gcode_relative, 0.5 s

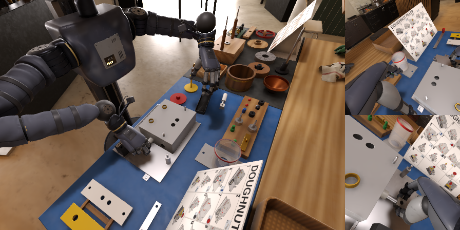R 432 -196 38, -1 4 -100, 100 5 0, 16, tips 15 32 123, 24 63 125, 7 63 124, -10 43 56, -22 42 51. L 514 90 221, -15 -27 -95, -87 50 0, 96, tips 15 10 124, 21 -102 125, 4 -104 125, -12 -104 122, -28 -102 103. Base. Camera 762 -371 625, -43 50 -75, 80 60 -5

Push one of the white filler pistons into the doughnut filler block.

T1 G91 G1 X-1.4 Y12.0 Z0.2 A0.0 B0.0 C0.0 S1.6
